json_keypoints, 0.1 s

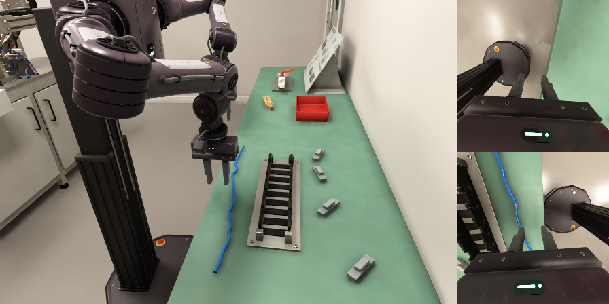R 320 -205 68, 0 0 -100, -99 12 0, 35. L 284 215 68, 0 -1 -100, 100 -7 0, 35. Base. Camera 443 -857 524, -12 86 -49, 99 10 -6
{"right": {"points": [319.9, -204.4, 187.8, 347.0, -207.9, 67.8, 292.7, -201.6, 67.8]}, "left": {"points": [284.1, 215.4, 188.3, 311.3, 212.7, 68.2, 256.3, 216.4, 68.3]}, "base": [0.0, 0.0, 0.000]}

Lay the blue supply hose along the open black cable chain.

{"right": {"points": [320.1, -206.9, 187.1, 347.1, -210.2, 67.1, 292.8, -203.8, 67.2]}, "left": {"points": [284.3, 213.0, 188.7, 311.5, 210.6, 68.6, 256.5, 214.2, 68.8]}, "base": [20.1, -49.9, -0.031]}
